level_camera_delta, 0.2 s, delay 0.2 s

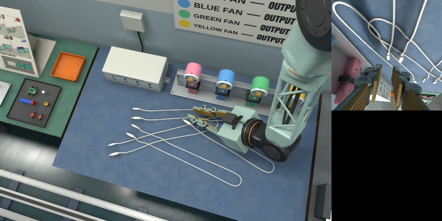R 30 992 338, -65 60 46, -57 0 -82, 24. Base. Camera 1060, -8 94 34, 100 9 0

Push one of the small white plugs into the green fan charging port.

R480515495500493500501 B500500500
